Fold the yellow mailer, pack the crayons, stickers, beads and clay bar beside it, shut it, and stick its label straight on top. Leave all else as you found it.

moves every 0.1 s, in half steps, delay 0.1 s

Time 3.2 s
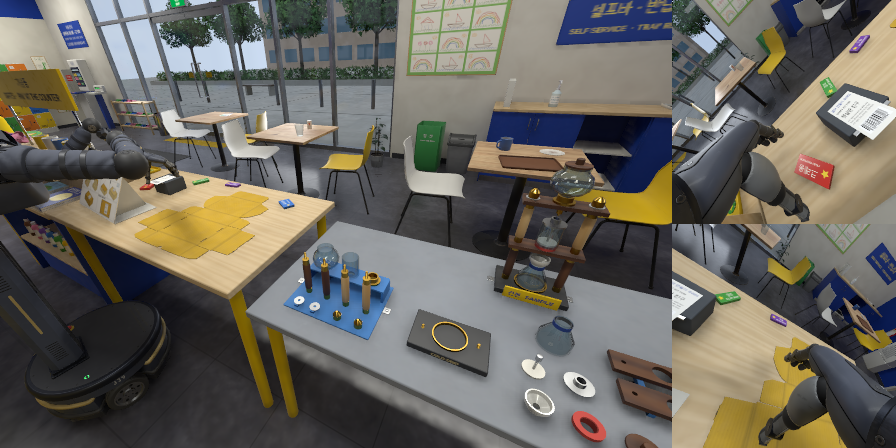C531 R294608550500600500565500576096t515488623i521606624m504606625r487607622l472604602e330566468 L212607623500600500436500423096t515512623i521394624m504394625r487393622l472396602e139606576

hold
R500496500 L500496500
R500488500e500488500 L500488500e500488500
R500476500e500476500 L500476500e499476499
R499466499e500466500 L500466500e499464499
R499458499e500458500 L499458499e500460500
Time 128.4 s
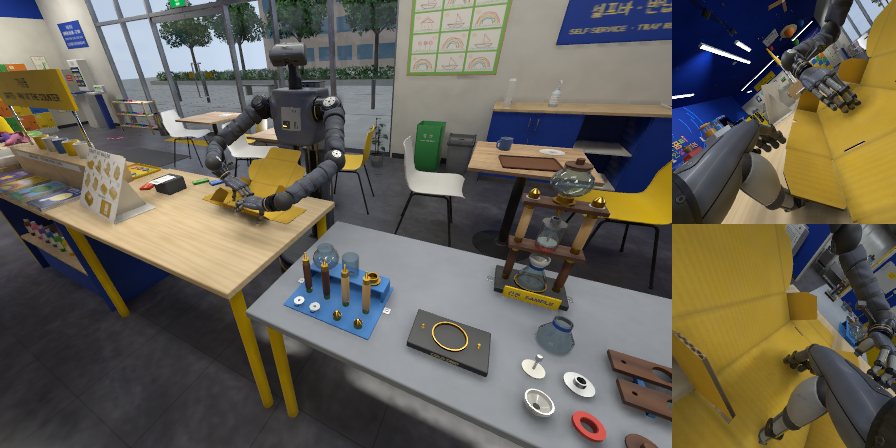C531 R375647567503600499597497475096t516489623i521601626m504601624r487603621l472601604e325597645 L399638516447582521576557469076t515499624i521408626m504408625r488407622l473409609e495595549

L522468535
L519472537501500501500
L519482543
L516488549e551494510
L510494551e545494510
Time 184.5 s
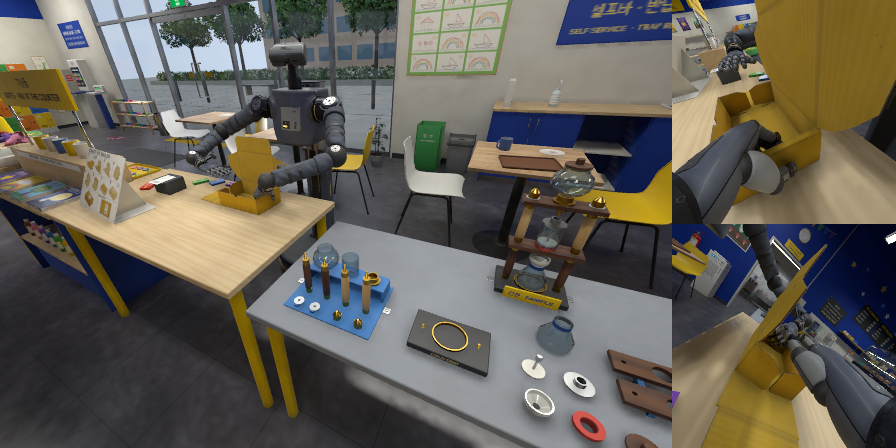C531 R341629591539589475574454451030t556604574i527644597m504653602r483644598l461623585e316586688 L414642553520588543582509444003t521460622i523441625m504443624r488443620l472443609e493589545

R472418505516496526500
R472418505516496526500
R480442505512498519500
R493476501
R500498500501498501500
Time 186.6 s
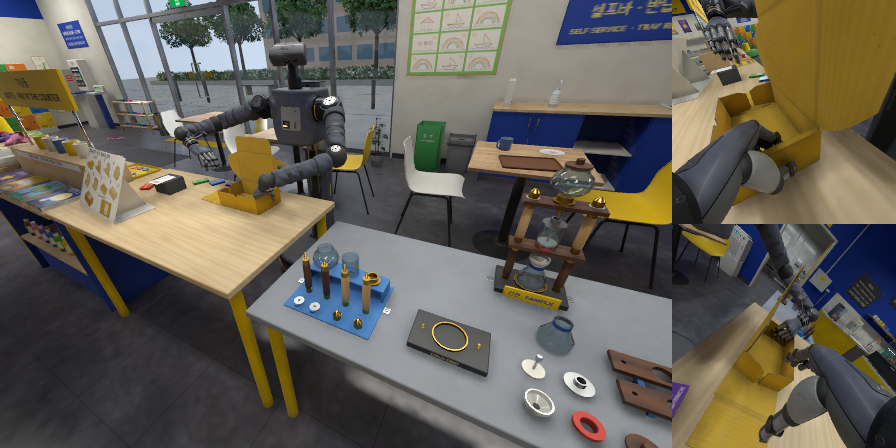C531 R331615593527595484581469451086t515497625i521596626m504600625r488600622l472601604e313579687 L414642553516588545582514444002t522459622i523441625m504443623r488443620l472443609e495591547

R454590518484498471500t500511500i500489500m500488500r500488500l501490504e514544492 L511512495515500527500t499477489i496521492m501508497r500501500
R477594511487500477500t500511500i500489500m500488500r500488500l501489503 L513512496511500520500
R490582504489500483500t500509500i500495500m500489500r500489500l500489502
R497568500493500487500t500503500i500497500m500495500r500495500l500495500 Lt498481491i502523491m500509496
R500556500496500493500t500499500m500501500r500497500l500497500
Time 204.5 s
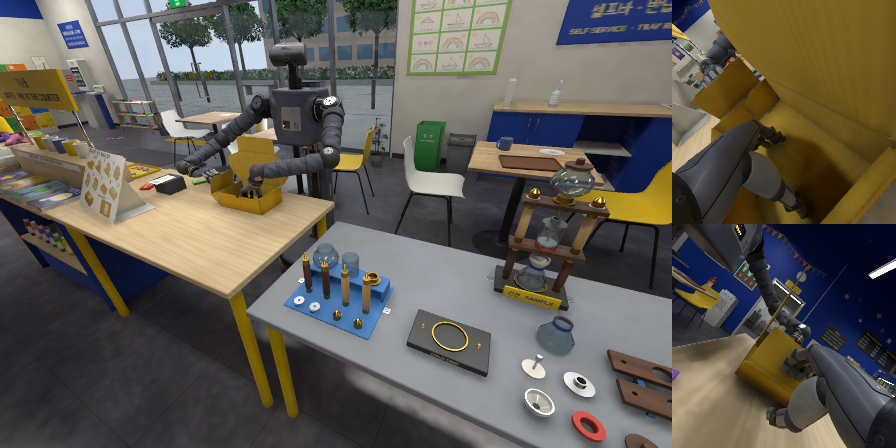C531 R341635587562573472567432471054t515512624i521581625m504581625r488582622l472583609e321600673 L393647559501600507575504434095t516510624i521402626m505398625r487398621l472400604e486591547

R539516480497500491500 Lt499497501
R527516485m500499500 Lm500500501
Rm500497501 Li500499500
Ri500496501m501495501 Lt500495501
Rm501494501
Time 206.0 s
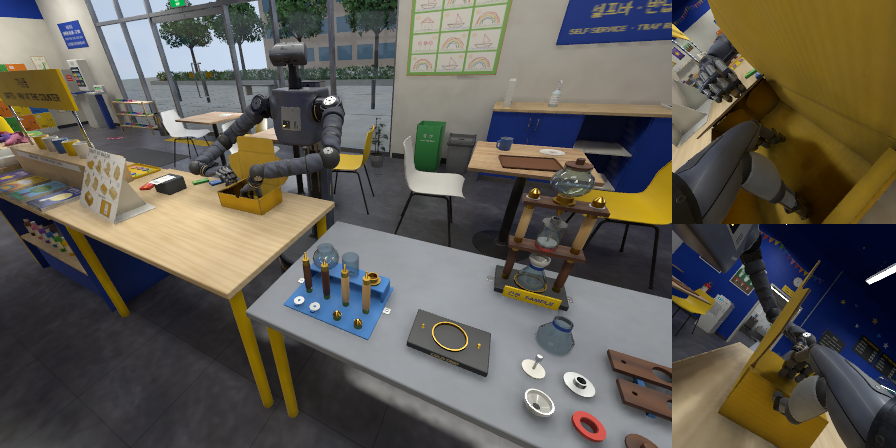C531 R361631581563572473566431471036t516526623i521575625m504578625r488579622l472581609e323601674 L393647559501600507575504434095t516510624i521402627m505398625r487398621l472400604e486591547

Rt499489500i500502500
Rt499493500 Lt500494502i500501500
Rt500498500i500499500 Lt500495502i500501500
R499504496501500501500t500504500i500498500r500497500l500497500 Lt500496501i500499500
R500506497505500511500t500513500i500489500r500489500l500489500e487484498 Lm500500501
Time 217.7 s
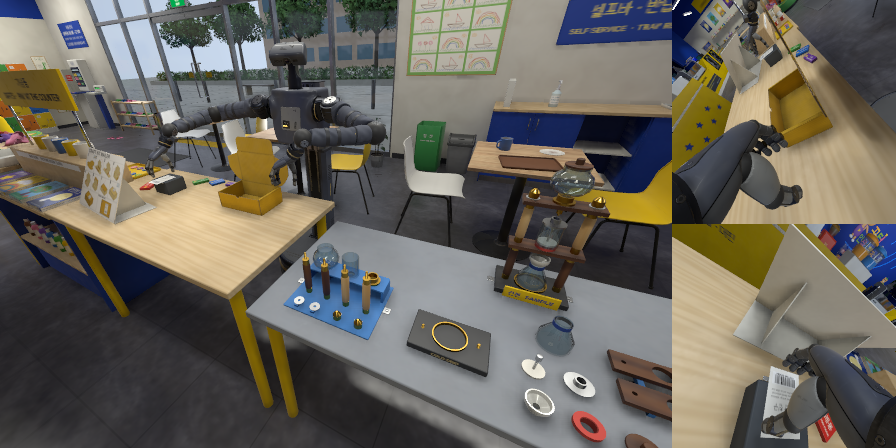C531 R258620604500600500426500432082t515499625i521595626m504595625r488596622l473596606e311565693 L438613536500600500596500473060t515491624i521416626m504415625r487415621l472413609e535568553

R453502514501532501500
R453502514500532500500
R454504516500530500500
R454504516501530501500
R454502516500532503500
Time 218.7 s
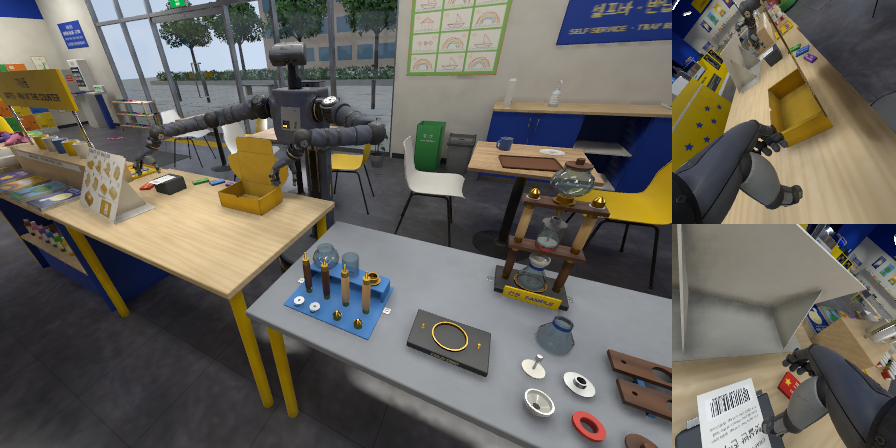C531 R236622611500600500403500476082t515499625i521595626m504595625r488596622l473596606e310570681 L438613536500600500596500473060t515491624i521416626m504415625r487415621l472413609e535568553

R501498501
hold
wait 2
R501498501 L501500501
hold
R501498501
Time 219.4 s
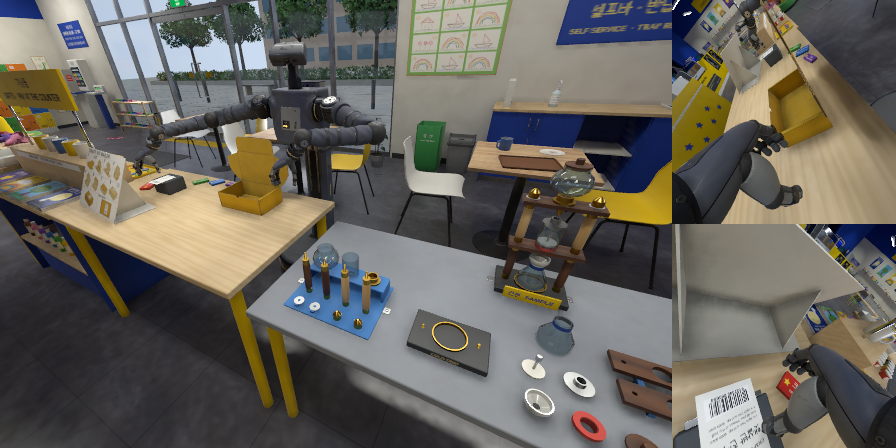C531 R236622611500600500403500476082t515499625i521595626m504595625r488596622l473596606e310570682 L439613536500600500596500473060t515491624i521416626m504415625r487415621l472413609e535568553

hold
hold
B503500496
B515500485
B530499470
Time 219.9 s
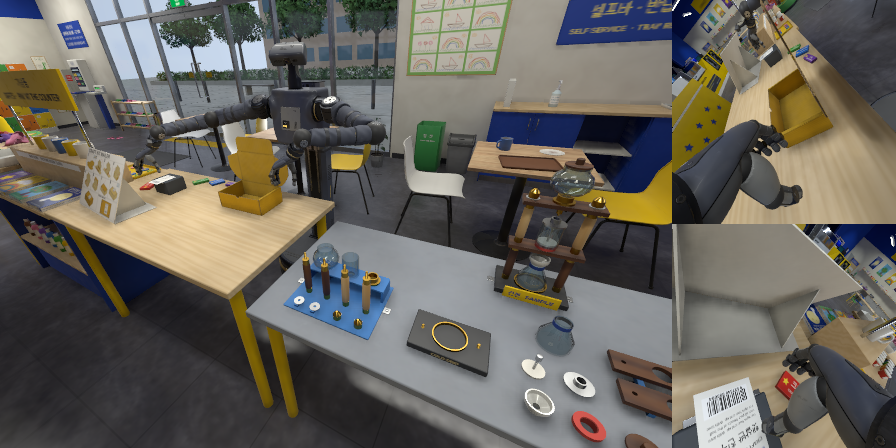C531 R235621614499600500402499478082t515499625i521595626m504595625r488596622l473596606e309570682 L436612534499600499596500471060t515491624i521416626m504415625r487415621l472413609e532568549

R494506497 L492504494 B542498458
B548498454
B546498457
B535499465
B520500480
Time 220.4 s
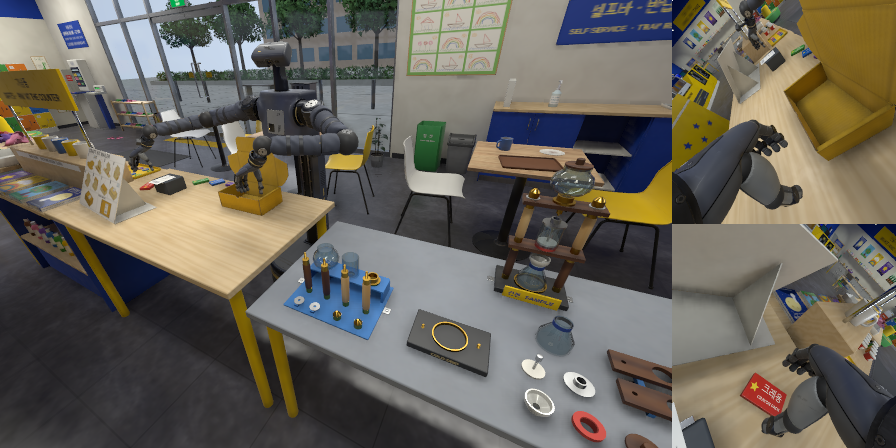C531 R216622629500600501400500494082t515499625i521595626m504595625r488596622l473596606e302570685 L401613517500600500590500456060t515491624i521416626m504415625r487415621l472413609e500568517

L508494506
R506494500 L510496505
R503496500
hold
hold
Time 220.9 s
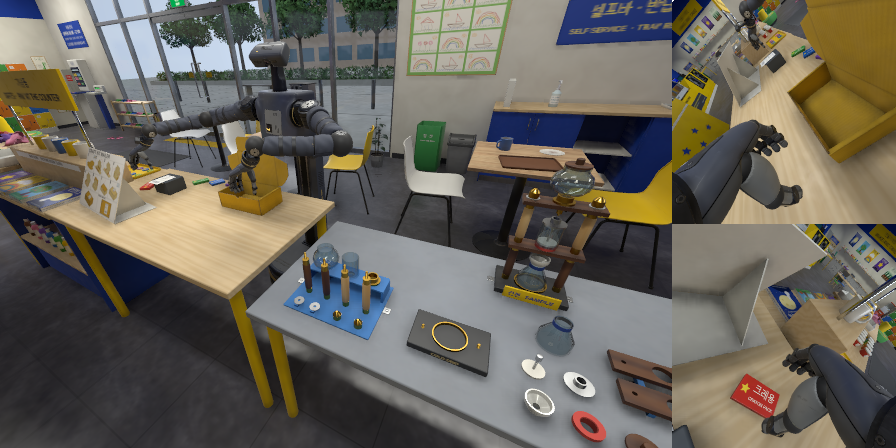C531 R216621630500600500400500495082t515499625i521595626m504595625r488596622l473596606e301570685 L400612517500600500590500456060t515491624i521416626m504415625r487415621l472413609e499568515

hold
R503498500
hold
hold
hold
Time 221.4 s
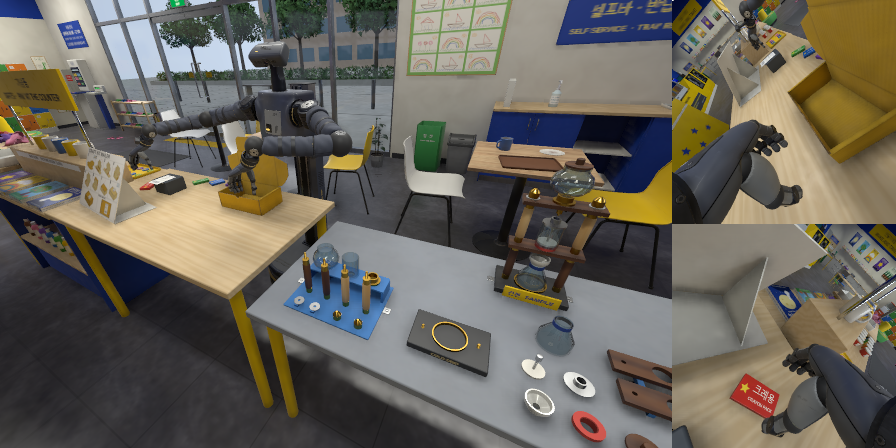C531 R216621630500600500400500495082t515499625i521595626m504595625r488596622l473596606e301570685 L400613517500600500590500455060t515491624i521416626m504415625r487415621l472413609e498568515

R497534500
R497564500
R496578498
R494574500
R497562500
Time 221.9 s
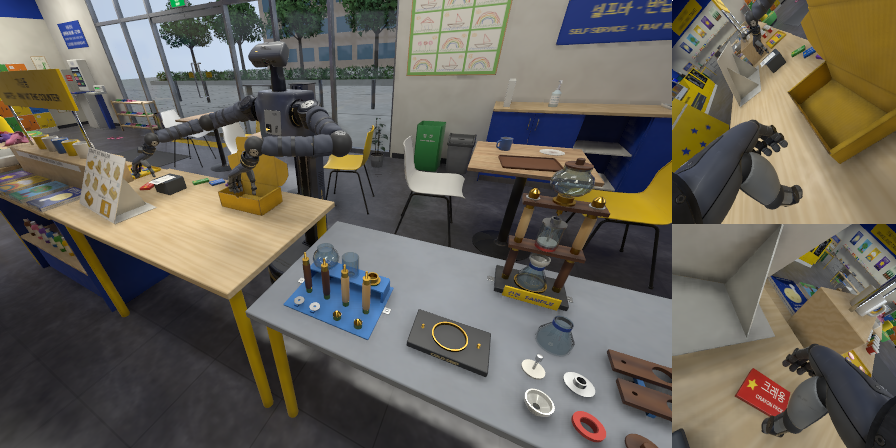C531 R215637630500600500400500495082t515499625i521595626m504595625r488596622l473596606e301576682 L400613517500600500590500455060t515491624i521416626m504415625r487415621l472413609e498568515

R500550500
R500538500
R500530500
R500516500
R500506500
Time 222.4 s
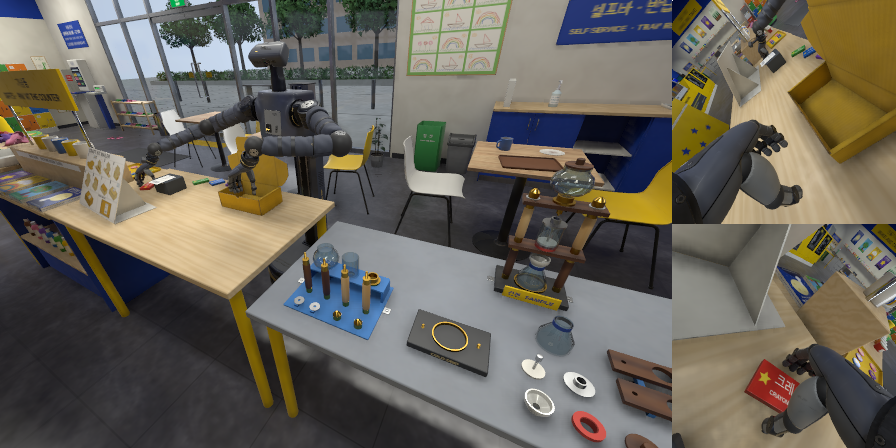C531 R215647630500600500400500495082t515499625i521595626m504595625r488596622l473596606e302580679 L400613517500600500590500455060t515491624i521416626m504415625r487415621l472413609e498568515

hold
hold
Rt500504500i500497500m500496500r500497500l500497501
Rt500511500i500489500m500488500r500489500l500489503
Rt500511500i500489500m500488500l500491502
Rt500511500i501489500m500488500r500489500l500489501
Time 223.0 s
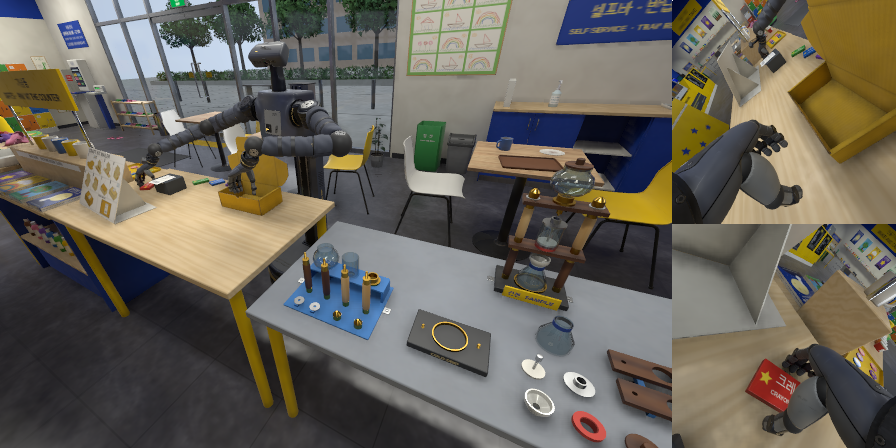C531 R215647630500600500400500495066t515506625i520588626m504587625r488589622l473589609e302580678 L400613517500600500590500455060t515491624i521416626m504415625r487415621l472413609e498568515

Rt500510500i501490500m500495500r500489500l500494500
Rt499508500i500495500m500495500r499495500l500495500
Rt500503500m500498500r499495499l500496500
Rt501517498i499492499m500495499r500498499
Rt502530494i500485498m501492498r501496499
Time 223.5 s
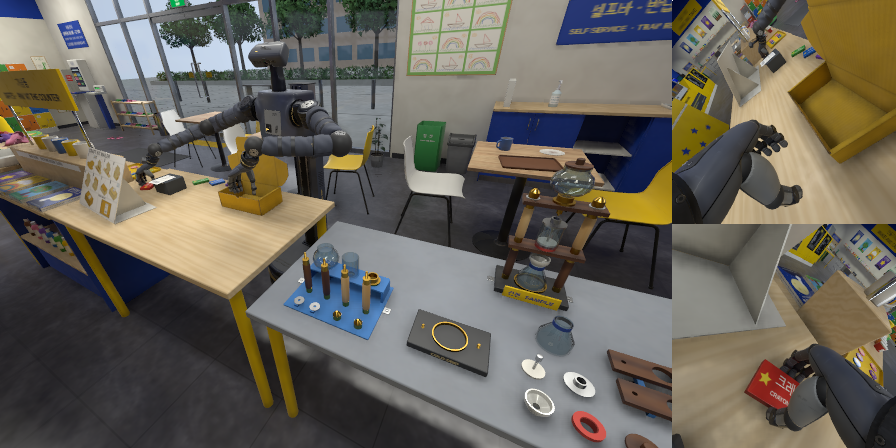C531 R215647630500600500400500495053t515512625i521580626m504580626r487579622l473578609e302580678 L400613517500600500590500455060t515491624i521416626m504415625r487415621l472413609e498568515

Rt502534492i500483497m501491498
Rt502535490i500480496m501488497l500498500
Rt501535491m500487497l500496500
Rt501533491
Rt500531493i499481497m500488498
R500500500t500527494i499484497m500490498
Rt500525495i500485498r500497500
Rt499522496i500487498m501491498
Rt499520496i500488498m501492498r500498500
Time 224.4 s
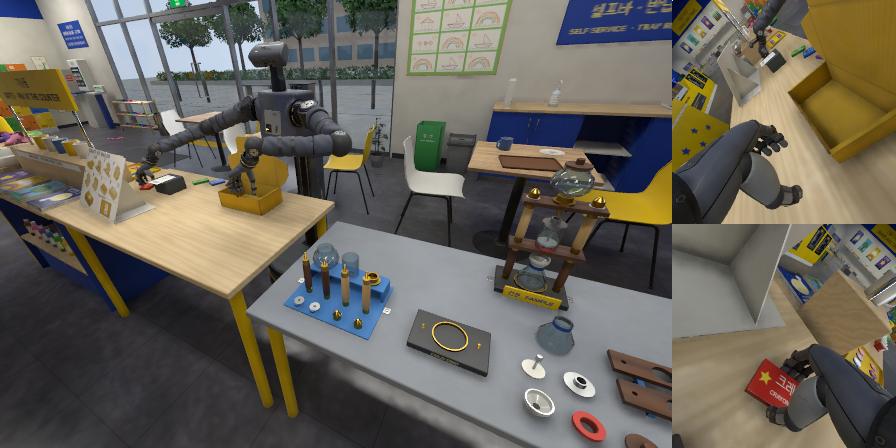C531 R215647630500600500400500495050t516514625i521579626m504579626r488579622l473574609e302580678 L400613517500600500590500455060t515491624i521416626m504415625r487415621l472413609e498568515

R500502500t499519497
Rt499520497
R501496501t500525495i500487498m500492498r500497500
R501464501t500528494i500486498m500491498
R500428500t501529494i499485498
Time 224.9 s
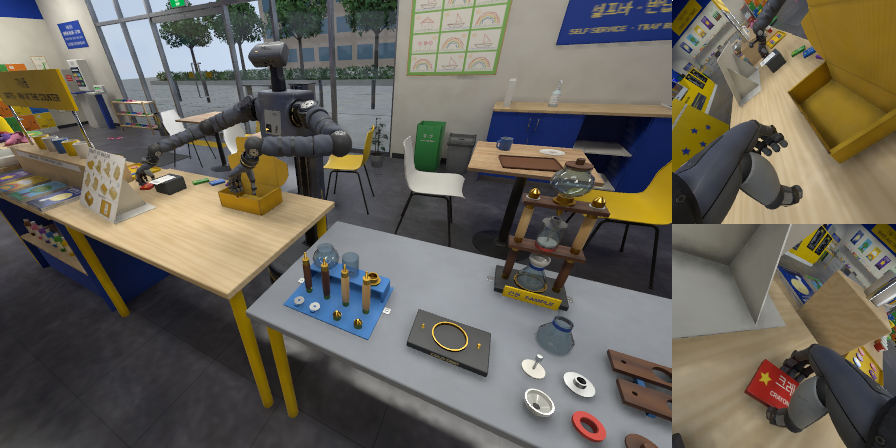C531 R215644630500600500400500495051t515513624i521578625m504578625r488579622l473574609e302579680 L400613517500600500590500455060t515491624i521416626m504415625r487415621l472413609e498568515

R501410499r500496499
R506412497500496500500
R522420491499486499500
R542430483499476499500t500527495r501497500e504460543
R566456474500462500500
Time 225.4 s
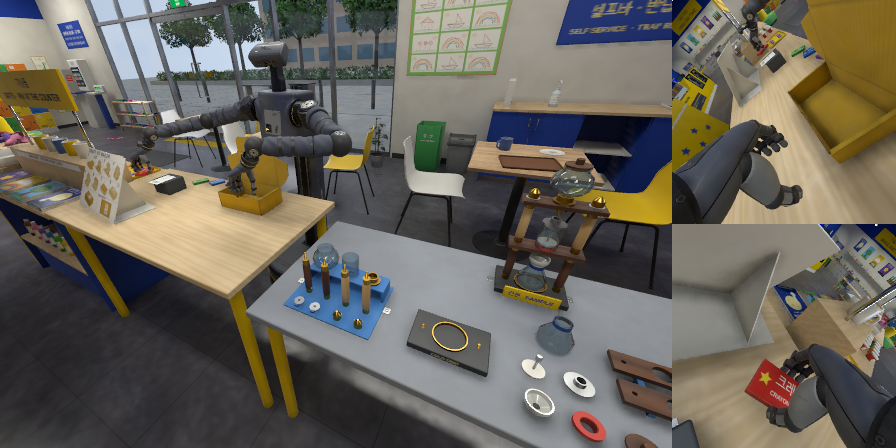C531 R220622628500600500401500485050t515513624i521578626m504578625r488578622l473574609e302569688 L400613517500600500590500455060t515491624i521416626m504415625r487415621l472413609e498568515

R586480466500448500500t500526495i500486497
R596494462501442499500
R596498459500442497500t500525496i500487498
R596500459499442499500m500492498
R596498459499442499500
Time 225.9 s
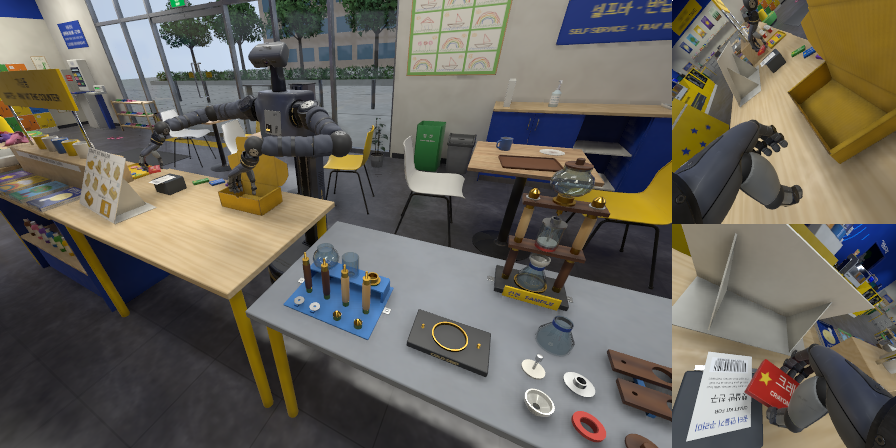C531 R245619617499600500422500438051t515513624i521578625m504578625r488579622l473574609e306562700 L400613517500600500590500455060t515491624i521416626m504415625r487415621l472413609e498568515

R597498460499442499500t501526495
R596500459499442499500
R596500459499442499500
R596500459500440497500
R596500459501442499500
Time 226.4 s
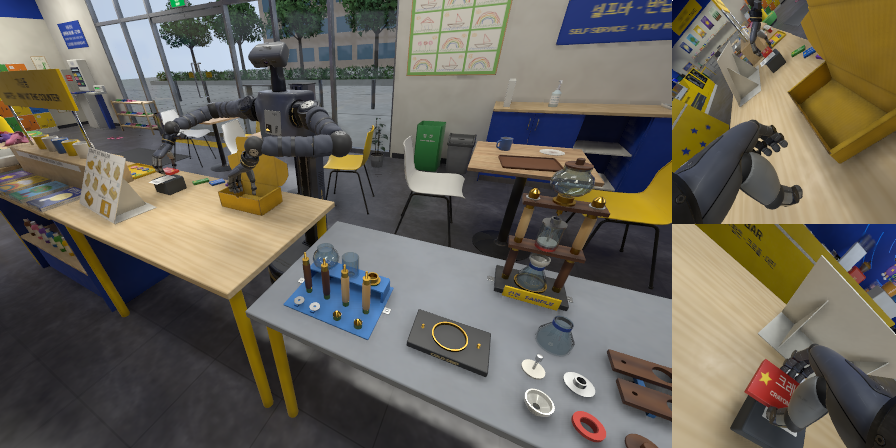C531 R271619606500600500466500406051t515513624i521578625m503578625r488579622l473574609e308560703 L400613517500600500590500455060t515491624i521416626m504415625r487415621l472413609e498568515

R597500458499442499500
R596498459499442499500
R596500459499442499500
R596498459499442499500e486528461
R596498459500442500500e483528453
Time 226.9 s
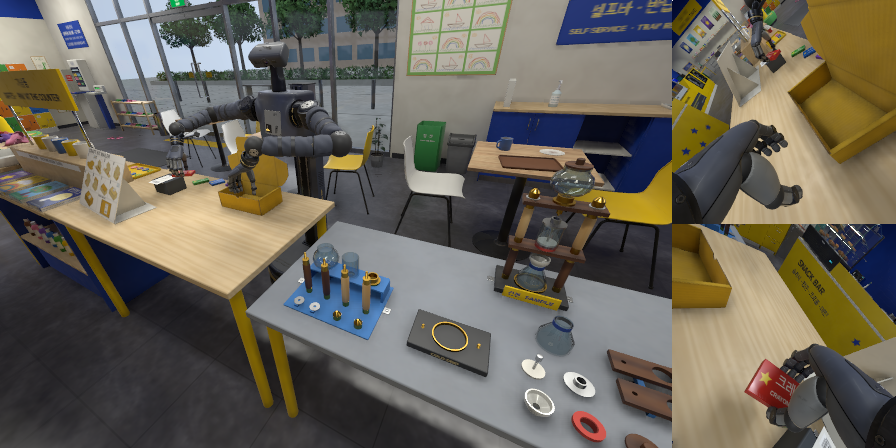C531 R298619595500600500521500402051t515513624i521578625m503578625r488579622l473574609e305566696 L400612517500600500590500455060t515491624i521416626m504415625r487415621l472413609e498568515

R595500460500442500500
R595500460501444499500
R596498459501444499500
R596498459499442499500
R595498460499444499500
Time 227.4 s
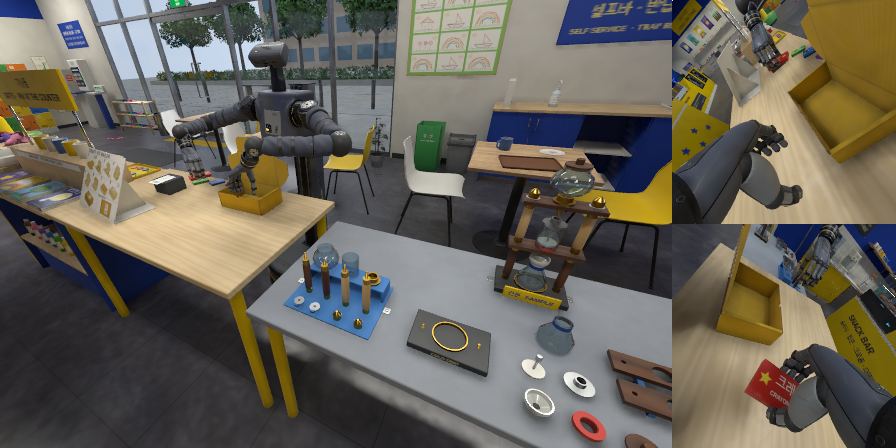C531 R325618584500600500570500429051t515513624i521578625m503578625r488579622l473574609e301577677 L400613517500600500590500455060t515491624i521416626m504415625r487415621l472413609e498568515

R595498460500446500500
R596500462501450499500
R596502462500454500500e509522404
R597504463500462500500e514518407
R597506466500468500500e520520410
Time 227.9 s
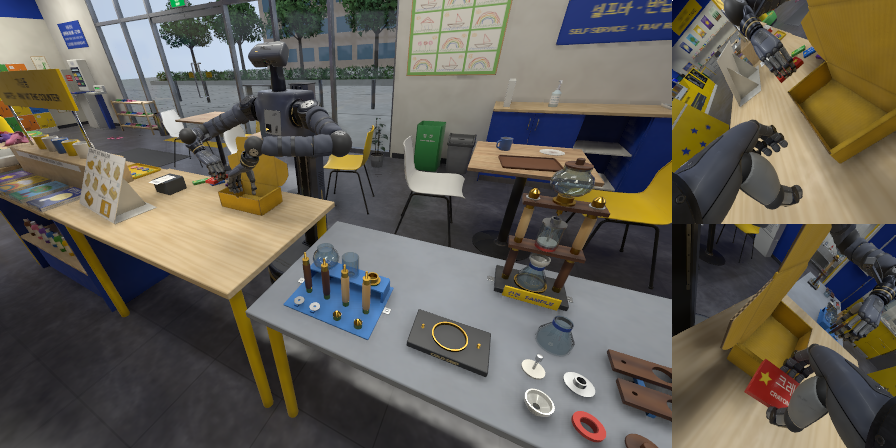C531 R352619573500600500595500467051t515513624i521578625m503578625r488579622l473574609e302585651 L400613517500600500590500455060t515491624i521416626m504415625r487415621l472413609e498568515

R597508466500474500500
R593512467499478499500
R581526476499480499500
R566544485500484500500
R538558494500492500500
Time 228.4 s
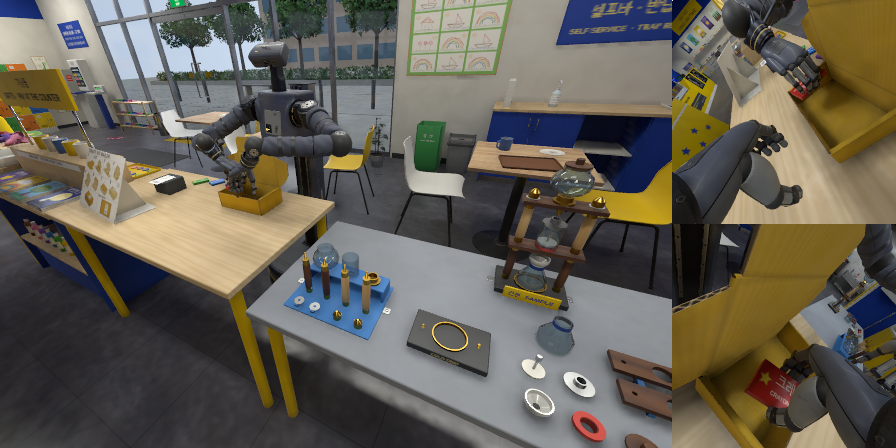C531 R375626566500600500599501488051t515513624i521578625m503578625r488579622l473574609e311591631 L400613517500600500590500455060t515491624i521416626m504415625r487415621l472413609e498568515

R516564502
R505566506499500499500
R503564509
R503548506
R503530503
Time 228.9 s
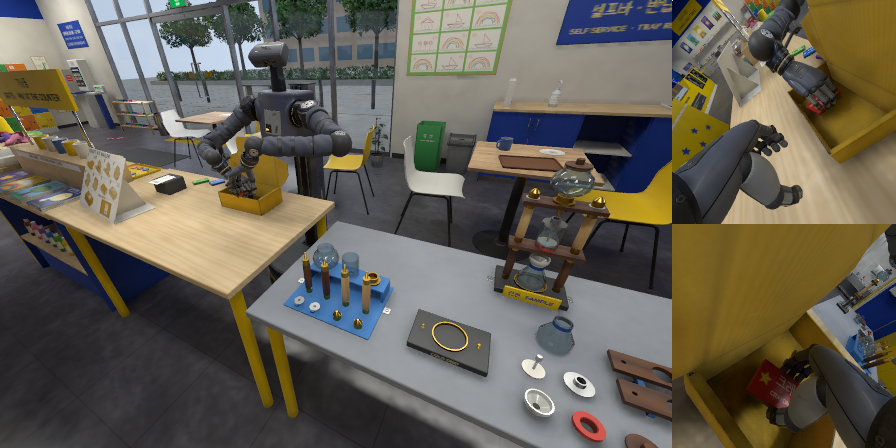C531 R378642567500600500599500489051t515513624i521579625m503578625r488579622l473574609e314599634 L400613517500600500590500455060t515491624i521416626m504415625r487415621l472413609e498568515

R500522500
R499518501
R499510501
R500502500
hold
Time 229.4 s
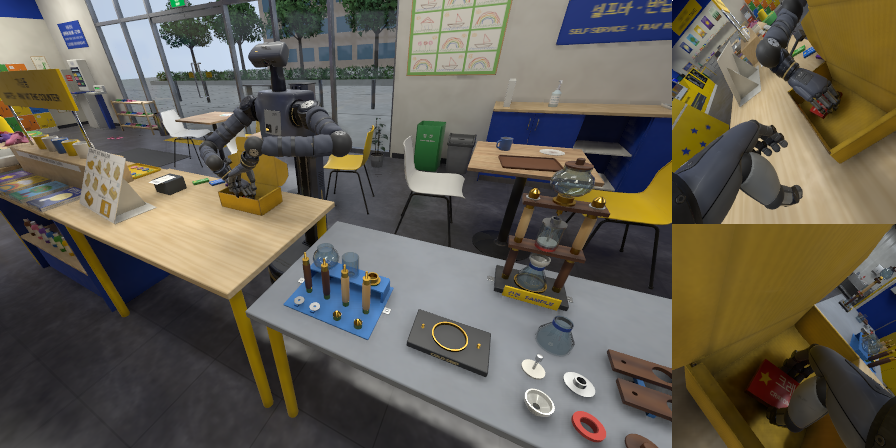C531 R377646567500600500599500489051t515513624i521579625m503578625r488579622l473574609e315601635 L400613517500600500590500455060t515491624i521416626m504415625r487415621l472413609e498568515

hold
Rt500520497i500489499m500493499r500498500
Rt500507500i500496500m500498500r500499500
Rt500499500i500501500m500501500r500501500l500501500
Rt500498500i500502500m500502500r500502500l500503500
Rt500498500i500504500m500503500r500504500l500504500
Rt500497500i500504500m500504500r500505500l500505500
Rt500490500i500511500m500511500r500511500l500514499
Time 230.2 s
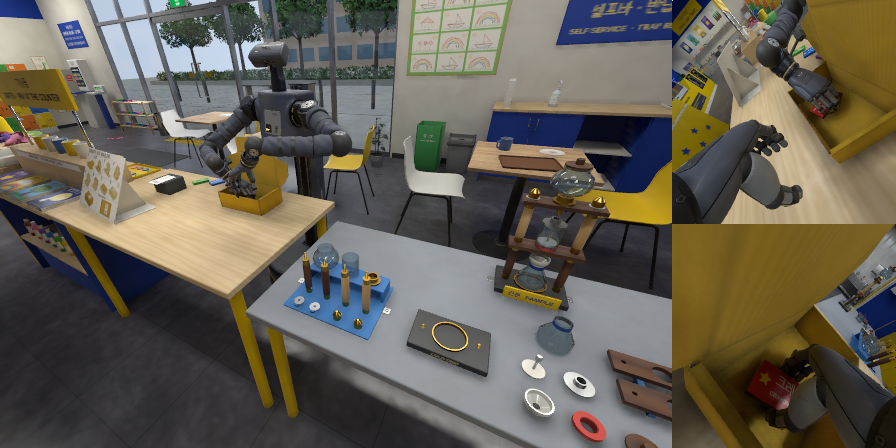C531 R378646567500600500599500489058t515509625i521583626m503582626r488583622l472578609e315600635 L400613517500600500590500455060t515491624i521416626m504415625r487415621l472413609e498568515

Rt500487500i500514500m500515500r500515500l500517498
hold
hold
Rm501501500l500503498
hold
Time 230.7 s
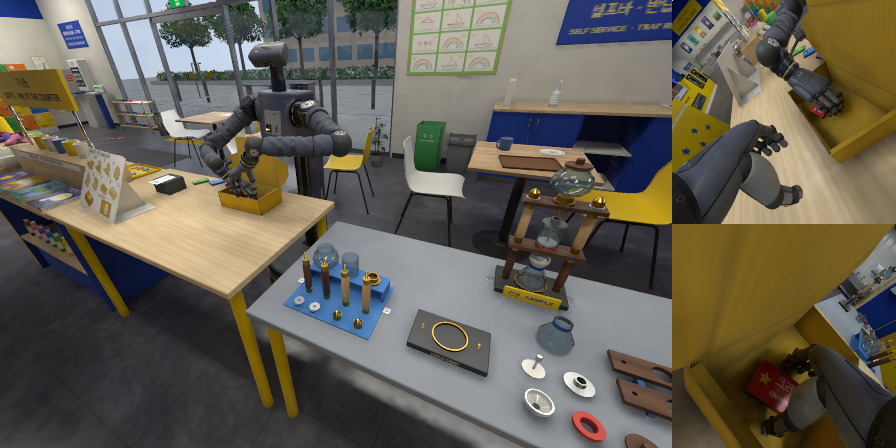C531 R378646567500600500599500489085t515496625i521597626m504597626r488598622l472595607e315600635 L400613517500600500590500455060t515491624i521416626m504415625r487415621l472413609e498568515

R500494500
R499466499
R497436494
R495426494e484464483
R493424496
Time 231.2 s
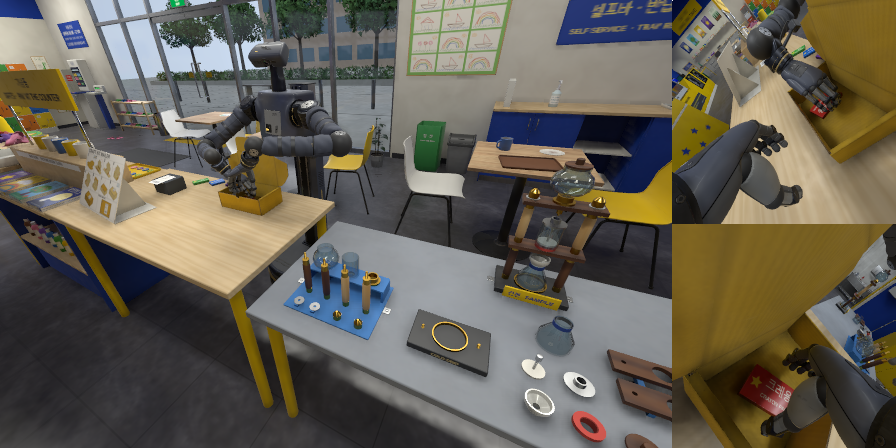C531 R377635566500600500599500489085t515496625i521597626m504597626r488598622l473594607e313596632 L400613517500600500590500455060t515491624i521416626m504415625r487415621l472413609e498568515

R479428501500504500500
R460436507500510500500
R434452518500516500500
R414472529501520499500
R406484537501522499500
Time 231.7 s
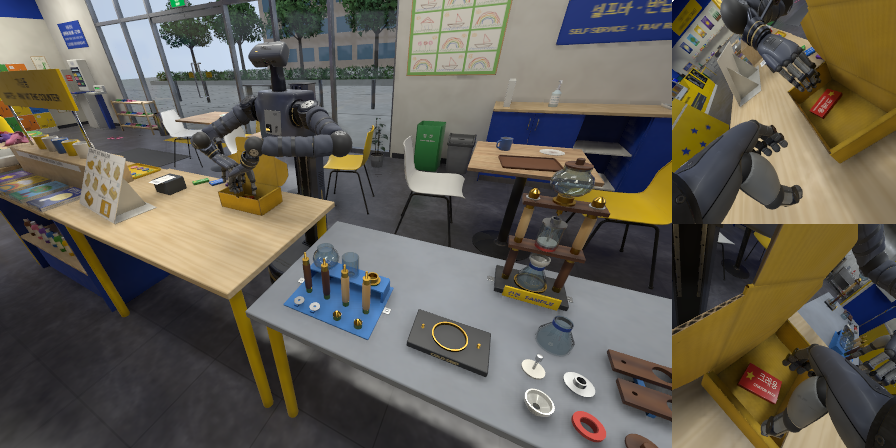C531 R363620569500600500598500478085t515496625i521597626m504597626r488598622l473594607e306588641 L400613517500600500590500455060t515491624i521416626m504415625r487415621l472413609e498568515

R408490543500524500500
R416494554501524501500
R424498566501524501500
R435502577500522500500e492464614
R446504586500522500500
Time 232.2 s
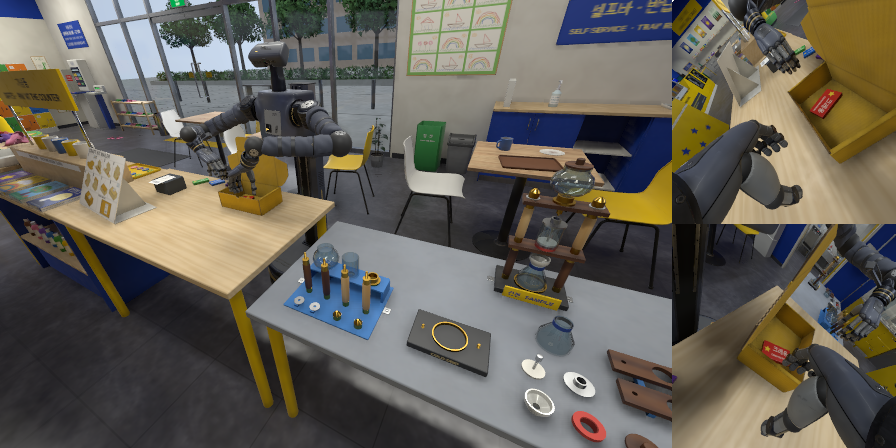C531 R341618585500600500590500457085t515496625i521597626m504597626r488598622l473594607e301581669 L400613517500600500590500455060t515491624i521416626m504415625r487415621l472413609e498568515

R453506591500522500500
R455508592501520501500
R453506591503520500500
R453506591501522499500
R455508592500522500500
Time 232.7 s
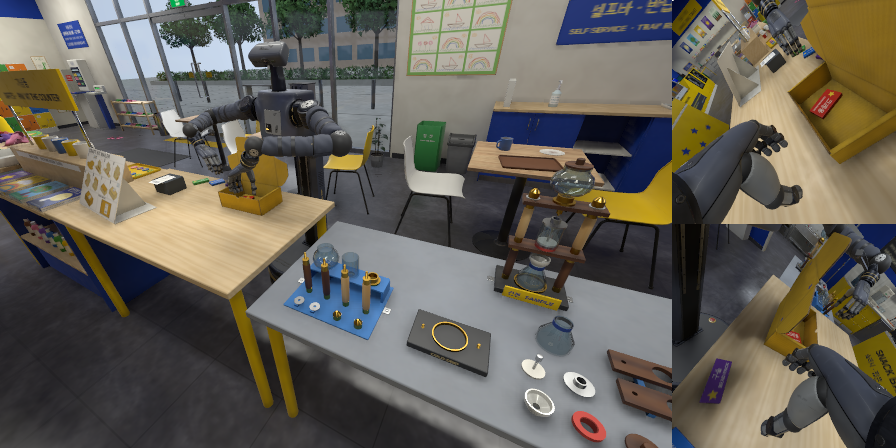C531 R328620611500600500579500439085t515496625i521597626m504597626r488598622l473594607e307562701 L400613517500600500590500455060t515491624i521416626m504415625r487415621l472413609e498568515

R455508592500520500500
R456506591500520500500
R456510585500520500500e548422545
R467530567503516500500e532460528
R479546542503510500500
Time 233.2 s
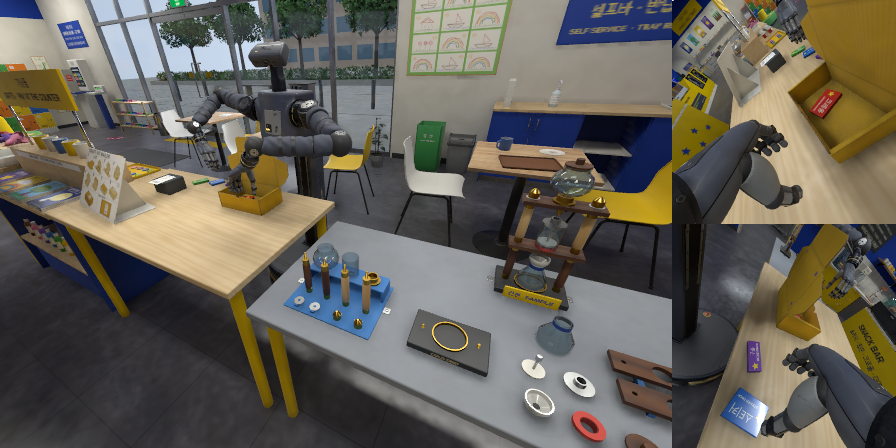C531 R316624634500600500566500425085t515496625i521597626m504597626r488598622l473594607e319540716 L400613517500600500590500455060t515491624i521416626m504415625r487415621l472413609e498568515

R488534519500504500500
hold
hold
R503498500
hold
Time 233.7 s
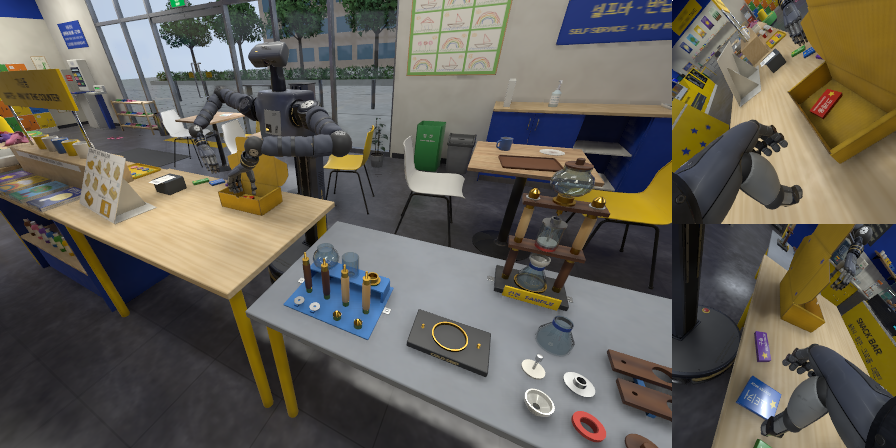C531 R315628637500600500565500424085t515496625i521597626m504597626r488598622l473594607e319540717 L400613517500600500590500455060t515491624i521416626m504415625r487415621l472413609e498568515

hold
R500526500500502500500t500502500i500499500r500498500l499502499
R500552500t500511502i500495501m500497500
R500562500500502500500t500503500i500499500m500499499
R499558501500504500500t500511501i500494501m500497500
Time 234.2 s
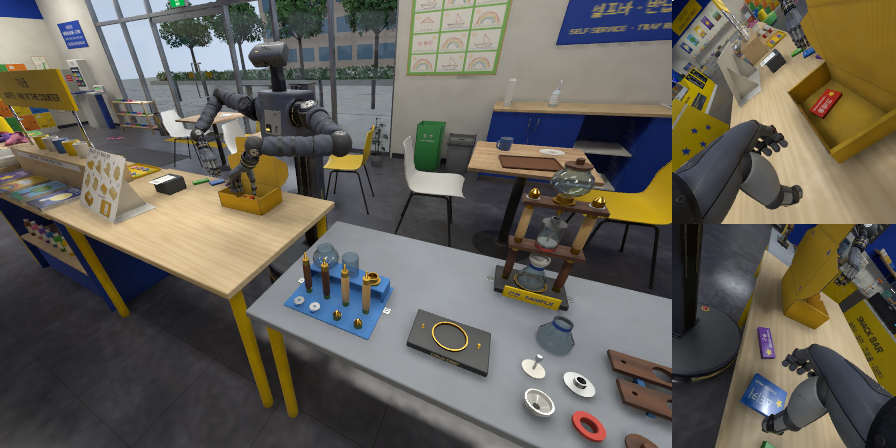C531 R315637637500600500564500423076t515503626i521594626m504595625r488596622l473593608e317544714 L400613517500600500590500455060t515491624i521416626m504415625r487415621l472413609e498568515

R501542501500502500500t500497500i500501500m500499500
R501530501t500506500i500496500m500497500
R500524500t500493499i500503499m500501500
R500522500
hold
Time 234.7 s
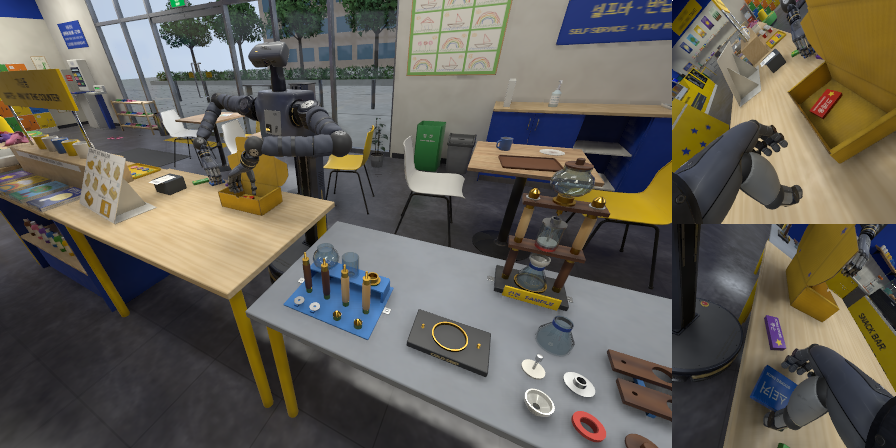C531 R315647637500600500563500422078t515501625i521594626m504594625r488596622l473593608e314549712 L400613517500600500590500455060t515491624i521416626m504415625r487415621l472413609e498568515

Rt500498499
R500500500
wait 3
Rt500509500i500492500m500492500r500493500l500490501
Rt500512500i500489500m500488500r500489500l500487501
Rt500512500i500489500m500488500r500490499l500488500
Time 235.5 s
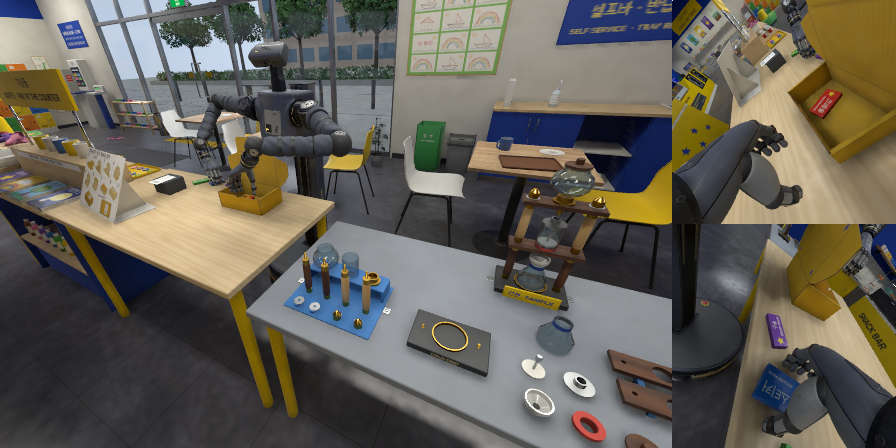C531 R315647637500600500563500423071t515504624i521590626m504590625r488591622l473586609e314550712 L400613517500600500590500455060t515491624i521416626m504415625r487415621l472413609e498568515

Rt500511500i500489500m500488500r500489500
Rt500502500i500499500m500499500l500501500
Rt500513498i500495499m500498499r500494500l500501500
Rt501526495i500489498m500495498
Rt502533492i499483497m500491498r500495499
